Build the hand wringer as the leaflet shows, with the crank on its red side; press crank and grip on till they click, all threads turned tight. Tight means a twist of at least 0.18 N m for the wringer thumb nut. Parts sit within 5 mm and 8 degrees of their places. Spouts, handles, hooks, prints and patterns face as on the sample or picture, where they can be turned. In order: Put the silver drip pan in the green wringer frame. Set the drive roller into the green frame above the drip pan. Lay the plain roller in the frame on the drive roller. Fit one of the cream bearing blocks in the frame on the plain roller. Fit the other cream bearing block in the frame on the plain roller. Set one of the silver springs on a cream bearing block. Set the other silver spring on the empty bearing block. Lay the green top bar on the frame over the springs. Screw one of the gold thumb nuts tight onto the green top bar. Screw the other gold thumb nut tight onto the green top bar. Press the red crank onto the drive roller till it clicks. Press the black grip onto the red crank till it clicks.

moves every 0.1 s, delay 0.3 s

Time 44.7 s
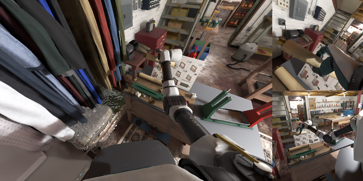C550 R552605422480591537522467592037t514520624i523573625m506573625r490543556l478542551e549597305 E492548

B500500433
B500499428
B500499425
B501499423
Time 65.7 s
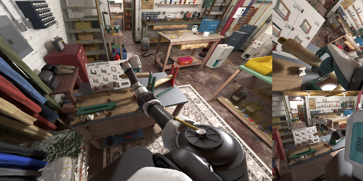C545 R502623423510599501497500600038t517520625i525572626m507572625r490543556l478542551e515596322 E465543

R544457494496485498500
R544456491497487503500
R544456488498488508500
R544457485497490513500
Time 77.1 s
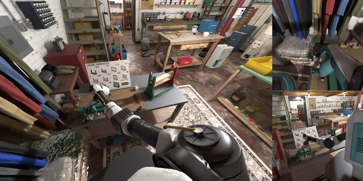C545 R417656332501585447400500498046t515516624i523577625m506577625r490540566l479539560e486603299 E465543

Rt500504500i500495500m500495500
Rt499500500i500495500m500495500
Rt500504499i500498499m500498499
Rt501513497i499495499m500496498r500500497l500500498
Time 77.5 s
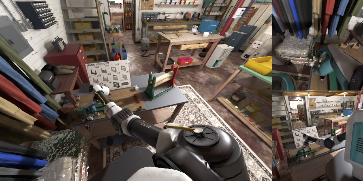C545 R417656332501585447400500498034t515522624i523571625m506571625r490540566l479539560e486603299 E465543

Rt502522495i499493498m499493497
Rt502522495i499491498m499491497r500500497l501500497
R498500501i499489497m499489496r500500497l501501497
R498496501t502521494i499488497r500500497
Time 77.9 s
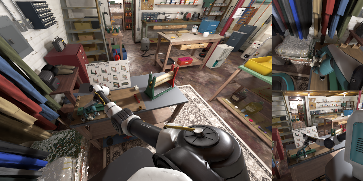C545 R417656332501585447400500498031t515523624i523569625m507569625r490540565l479539559e486603299 E465543

R498488501r500500497l500500498
R498479500r500500497l500500498
R498475500
R498477500r500501497l500501498
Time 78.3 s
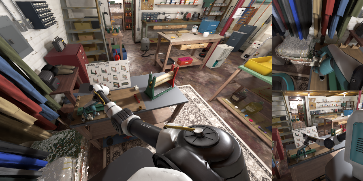C545 R417655333501585447400500498030t515524624i524569625m506569625r490540561l479540555e486603299 E465543

R499484500
hold
Rt501521494r499501499l500501498
hold
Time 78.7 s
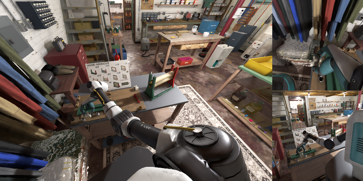C545 R417645333501585447400500498030t515524624i524569625m506569625r491541558l479540553e486604297 E465543

hold
Rr500501499
hold
hold
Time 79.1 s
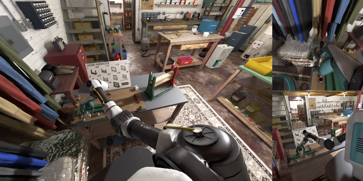C545 R417644332501585447400500498030t515524624i524569625m506569625r490542556l478542551e486604297 E465543

R504499508500503498500
R511496517500506497500
R521492529501511495500
R528489537501515494500
R535486542501518493500
R538485542501519493500
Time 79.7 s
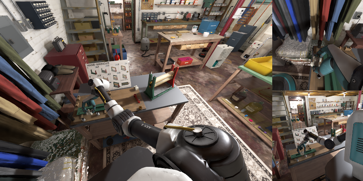C545 R420642337501585447400503503030t515524624i524569625m506569625r490543556l478542551e487604298 E465543

R540483541502520493500
R540482539502520493500
R542481537502520494500
R543481537502520494500
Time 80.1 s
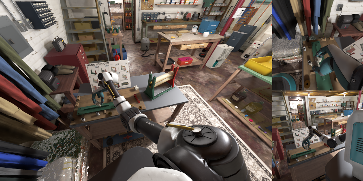C545 R432637351496586449404510524030t515524624i524569625m506569625r490543556l478542551e495606303 E465543

R544481535502520494500
R544480534502520495500
R545480532502520495500
R546480532503520495500
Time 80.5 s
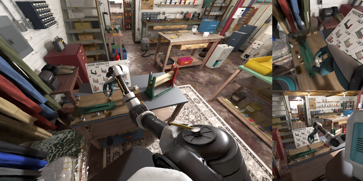C545 R451628368489588454417517553030t515524624i524569625m506569625r490543556l478542551e506608309 E465543

R546480532503521496500
R546481531503521497500
R546481530503520497500
R547481530503521497500
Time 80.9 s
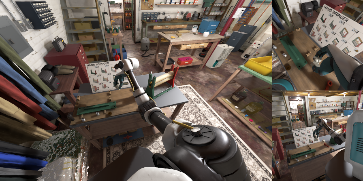C545 R469620382482590461437520575030t515524624i524569625m506569625r490543556l478542551e518607315 E465543

R547481530503521498500
R548482530503521499500
R548482530503521499500
R547483529503521500500
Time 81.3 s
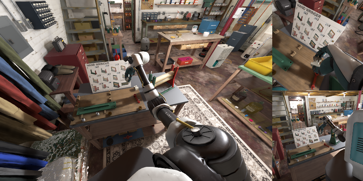C545 R488612394475592471461518590030t515524624i524569625m506569625r490543556l478542551e530603320 E465543

R548483529503521501500
R549483529503521501500
R549483528503521501500
R549484526503521501500
